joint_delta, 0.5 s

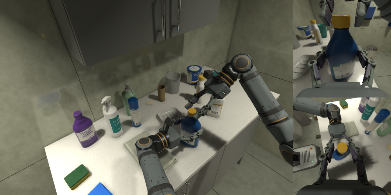R joints 48 27 80 73 -107 -54, 608 -229 194, 22 72 -66, 96 -29 0, 48. L joints 66 -21 9 80 -72 77, 610 -230 107, -7 -99 -9, -100 7 0, 81. Torso joints 581. Camera 306 169 631, 68 -43 -60, -58 -81 -8

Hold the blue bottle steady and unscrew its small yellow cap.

R390483766273572884500 L499500501499500502491
